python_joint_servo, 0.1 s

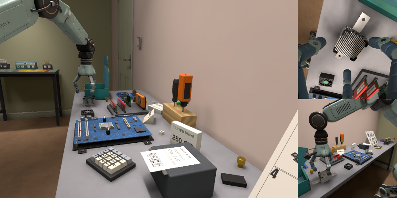R joints -59 46 68 -10 62 69, 302 536 81, 0 -1 -100, 99 -10 0, 85, tips 0 -51 147, 44 25 147, -44 25 147. Torso joints 214. Base. Camera 293 -525 303, 33 91 -25, 94 -33 4
arm.servo_j([-1.032, 0.798, 1.178, -0.172, 1.090, 1.210])
arm.gripper.move(0.085)
arm.move_thumb(0.000, -0.051, 0.147)
arm.move_index(0.044, 0.025, 0.147)
arm.move_middle(-0.044, 0.025, 0.147)
torso.move(0.214)
base.move(0.000, 0.000, 0.000)

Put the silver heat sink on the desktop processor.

arm.servo_j([-1.032, 0.810, 1.182, -0.173, 1.075, 1.212])
arm.gripper.move(0.086)
arm.move_index(0.044, 0.026, 0.147)
